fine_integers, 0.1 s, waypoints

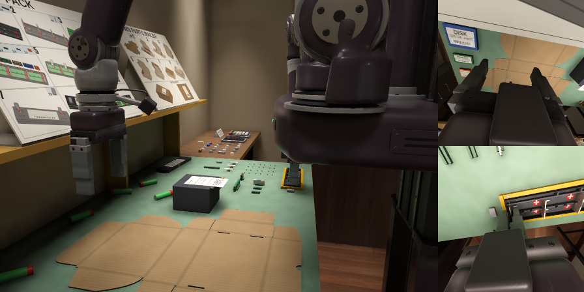R 125 -470 28, 1 -1 -100, 1 -100 1, 12. L 442 156 199, 0 0 -100, 0 -100 0, 94. Base. Camera 95 670 384, 24 -95 -21, -97 -25 1
12457,-46957,2807,31339,219,90,1190,44195,15623,19895,-31405,2,32,9400,0,0,0

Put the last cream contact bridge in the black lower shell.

13159,-46947,3704,31347,242,146,1191,44226,15662,19877,-31415,1,15,9400,25,13,4
